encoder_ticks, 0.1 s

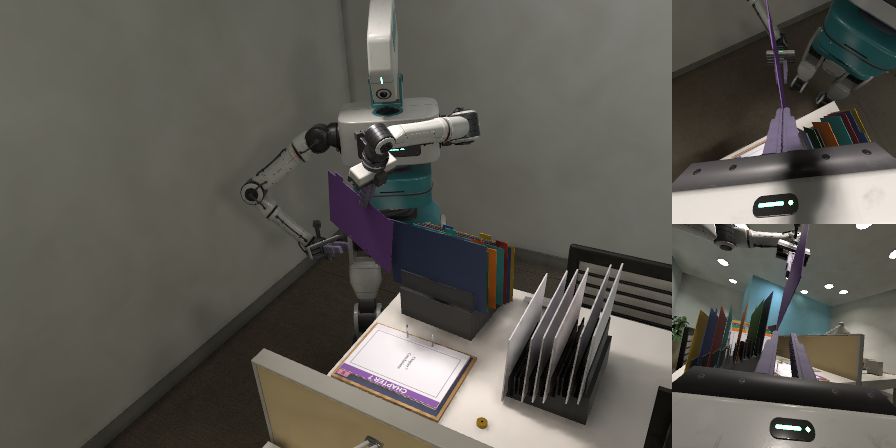R joints 11 59 -92 104 54 81 -31, 305 -162 903, 73 54 42, 59 -80 0, 20. L joints 113 0 -96 51 -41 101 -80, 435 -65 1138, -38 -24 -89, -67 74 8, 0. Torso joints 369. Base. Camera 1846 84 1891, -86 -15 -50, -11 99 -11
2177,2721,996,3231,2663,2972,1698,20,3334,2044,954,2630,1579,3195,1139,0,369,0,0,2048

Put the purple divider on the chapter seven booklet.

2177,2721,996,3230,2663,2972,1698,20,3318,2055,922,2672,1502,3159,1075,0,369,0,0,2048
